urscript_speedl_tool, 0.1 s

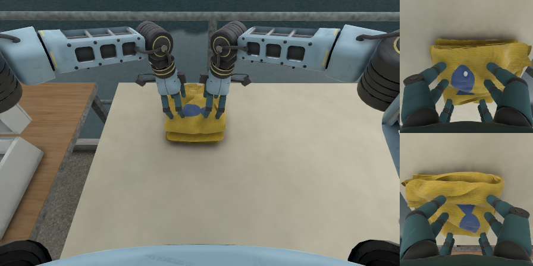R 38 469 410, -13 99 0, 0 0 -100, 70, tips 19 -43 131, 19 43 131, -19 43 131, -19 -43 131. L -73 469 410, 14 99 0, 0 0 100, 70, tips 18 43 131, 19 -43 131, -19 -43 131, -19 43 131. Base. Head 0 57. Camera 574, 0 84 54, 100 0 0

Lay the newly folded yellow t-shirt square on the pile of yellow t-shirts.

speedl(in_tool([-0.003, 0.007, 0.008, 0.00, 0.00, 0.00]), a=5) # right
rq_move(94) # right
set_thumb([0.000, 0.000, 0.000]) # right
set_index([0.000, 0.000, 0.000]) # right
set_middle([0.000, 0.000, 0.000]) # right
set_ring([0.000, 0.000, 0.000]) # right
speedl(in_tool([-0.004, 0.003, 0.011, 0.03, -0.01, 0.02]), a=5) # left
rq_move(95) # left
set_thumb([0.000, 0.000, 0.000]) # left
set_index([0.000, 0.000, 0.000]) # left
set_middle([0.000, 0.000, 0.000]) # left
set_ring([0.000, 0.000, 0.000]) # left
set_base([0.000, 0.000, 0.00])
set_head([0.00, 0.00])
